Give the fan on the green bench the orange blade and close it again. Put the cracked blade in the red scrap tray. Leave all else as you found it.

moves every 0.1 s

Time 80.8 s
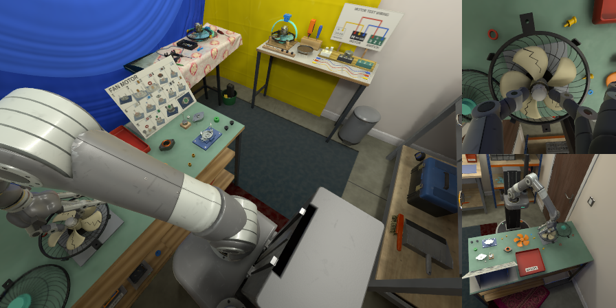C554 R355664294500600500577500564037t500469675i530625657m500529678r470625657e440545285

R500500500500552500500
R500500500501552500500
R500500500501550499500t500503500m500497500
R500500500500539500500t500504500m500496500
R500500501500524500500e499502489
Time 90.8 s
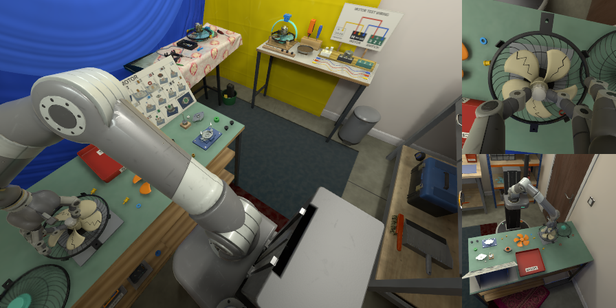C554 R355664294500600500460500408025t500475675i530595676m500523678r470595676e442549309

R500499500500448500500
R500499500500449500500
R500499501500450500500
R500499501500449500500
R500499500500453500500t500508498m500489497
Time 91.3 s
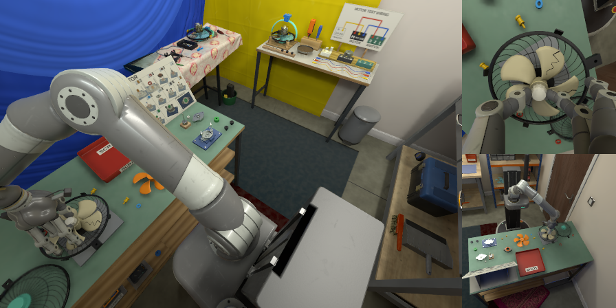C554 R355664294500600500554500416025t500475675i530595676m500523678r470595676e442552316

R500499500500465500500t500502499m500497499
R500499500500477500500t500499500m500501500
R500499500500489500500t500497500m500502500
Rt500496500m500502500
Rt500496500m500503499
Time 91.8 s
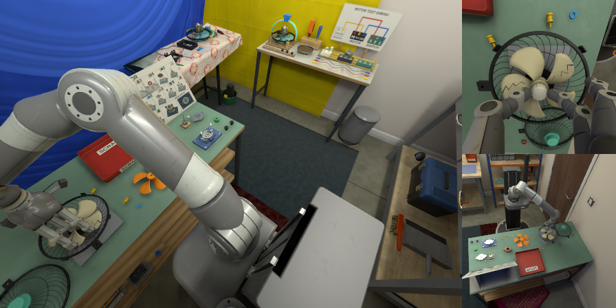C554 R355664294500600500582500443031t500472676i530595676m500526678r470595676e442553318

hold
Ri500508496m500502500r500509496
R500500500500503500500t500499500i500516491m500502500r500519490
R500500500500511500500t500499500i500517491r500519489
R500500500500522500500i500516490m500501500r500515490
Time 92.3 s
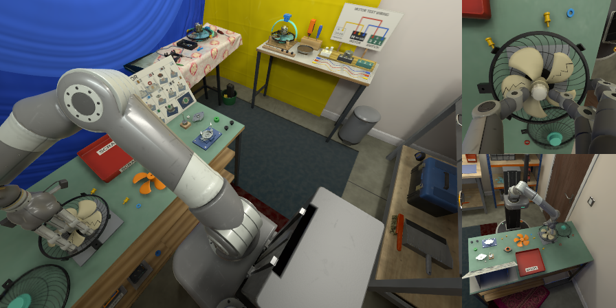C554 R355664294500600500577500436036t500469676i530609669m500529678r470611668e442553317

R501500500500536500500i500513490r500511491
R500500500500546500500i500511491r500509492
R500500501501549500500r500507494
R500500500501550500500e500496490
R501500500500550500500
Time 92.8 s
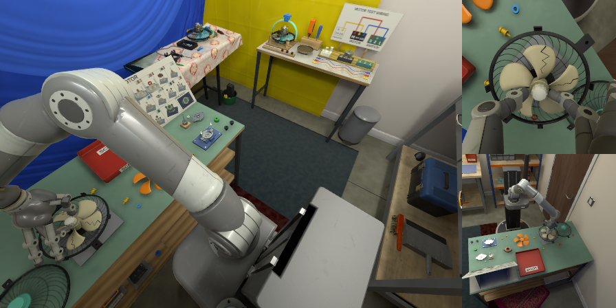C554 R355664294500600500504500400037t500469676i530624658m500529678r470624657e442550312

R501499501500550500500
R500499500500551500500
R500500499500553500500
R500500500500553500500
R500499500500552501500
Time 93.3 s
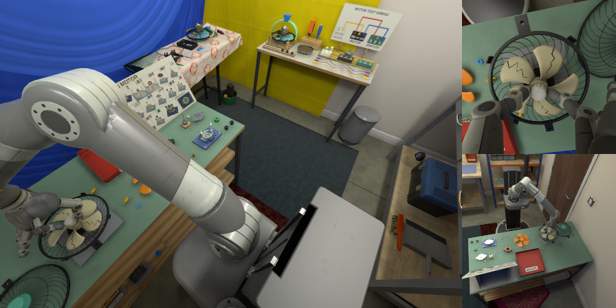C554 R355664294501600500419500442037t500469676i530624657m500529678r470625657e441548304

R500500500500552501500
R501500500500553500500
R500500501500553500500
R500499500500553500500
R501500500500553500500
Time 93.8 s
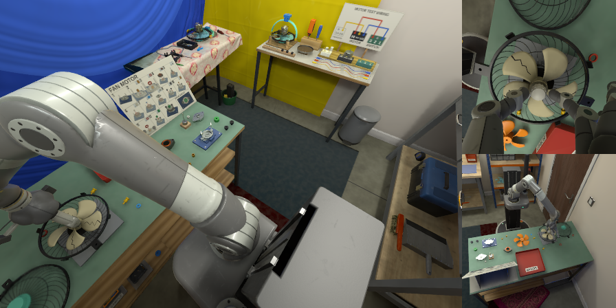C554 R355664294500600500408500539037t500469676i530624657m500529678r470625657e441546297

R500500500500552500500
R500500500500552500500
R500499500500553500500
R500500500500553500500
R500500500500552500500
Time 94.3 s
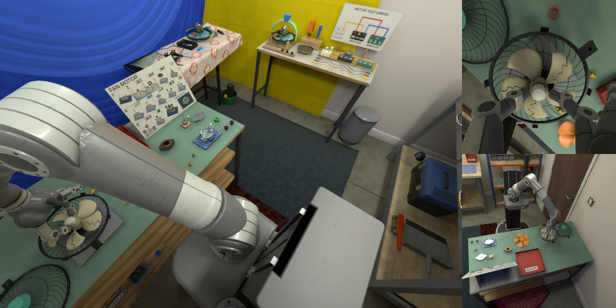C554 R355663294500600500485500599037t500469676i530624657m500529678r470625657e440545289

R500500500501552500500
R500500500501553500500e499500489
R500500500500553500500
R501500501500552500500
R501500500500552500500
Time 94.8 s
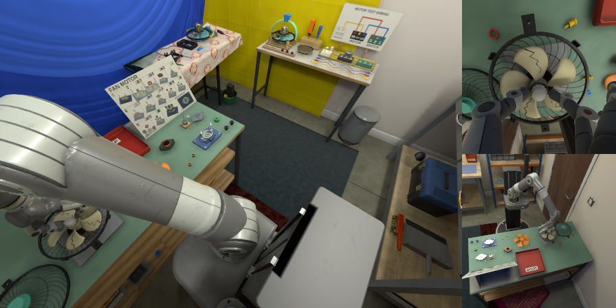C554 R355664294500600500576500565037t500469676i530624657m500529678r470625657e440545281

R500500499500553500500
R500500500500553500500
R500500500500551500500t500503500m500498500
R500500500500540500500t500504500m500491500
R500500501501526500500t500504500m500495500
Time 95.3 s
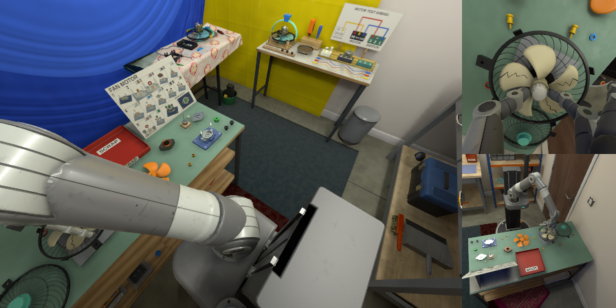C554 R355664294500600500597500477033t500471676i530624657m500527678r470625657e439546274

R500500501501506500500t500504500m500496500e498502490
R500500500500486500500t500504500m500501500
R500500500500467500500t500501500m500497499
R500500500500453500500t500505498i500496503m500490497r500496504
R501499500500448500500t500508497i500493506m500483494r500493506
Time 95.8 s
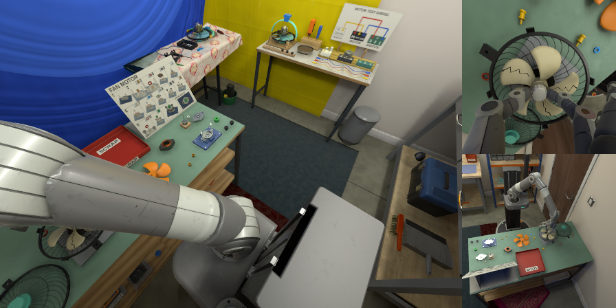C554 R355664294500600500599500513027t500474676i530623658m500524678r470624658e439546274

R500499500500447500500t500510496i500492506m500483494r500493506
R500499500500447500500t500511497i500492506m500483495r500492506
R500499500500447500500t500510497i500492506r500492506
R500499500500447500500i500492505r500492506
R500499500499447500500i500492505r500492505
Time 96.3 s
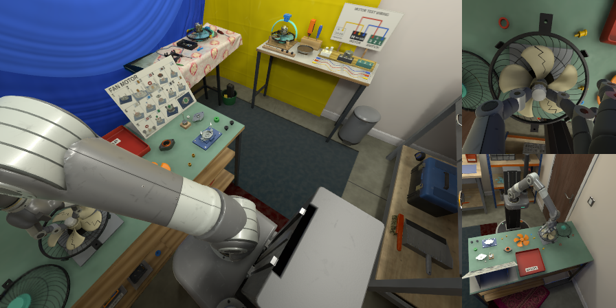C554 R355664294500600501541500591025t500475675i530611667m500523678r470612667e440545283

R500499500499447500500i500492505r500492505
R500499500500447500500i500492505r500493504
R500499500500447500500i500492504m500484494r500493504
R500499500500447500500i500492504
R500499500500447500500
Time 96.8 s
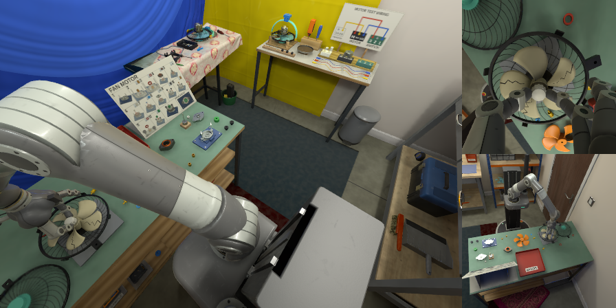C554 R355664294500600500444500583025t500474675i530599674m500522678r470601674e441545290

R500499500500447500500i500496502r500497501
R500499500500448500500
R500499500500448500500r500497501
R500499501500447499500r500496501
R500499501500447499500
